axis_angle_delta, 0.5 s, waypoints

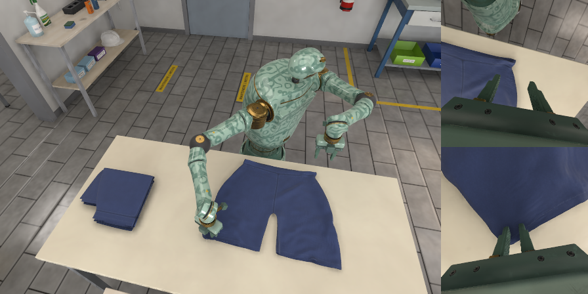R 328 -708 15, 0 0 -100, 97 24 0, 19. L 440 -106 156, 1 1 -100, 78 62 1, 59. Base. Camera 734 -952 1106, -52 41 -75, 64 77 -3

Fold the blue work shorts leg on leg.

right position: 0.1 0.2 4.7; rotation: -0.75 -0.07 0.66 3.0; gripper: 3.9
left position: 0.0 0.0 0.0
base: 0.0 0.0 0.0
